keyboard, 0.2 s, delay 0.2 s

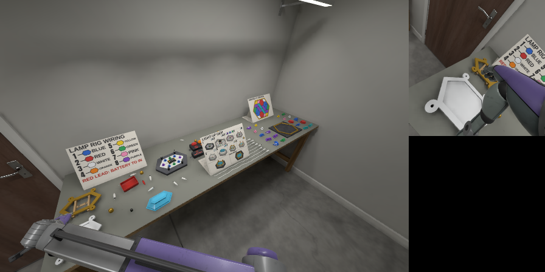R -647 741 259, 0 100 0, -71 0 70, 93, tips 15 -27 114, 21 120 109, 4 122 112, -12 122 109, -29 116 86. Base. Camera 1703, 0 57 82, 100 0 0

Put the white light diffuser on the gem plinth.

> f16 w1 e2
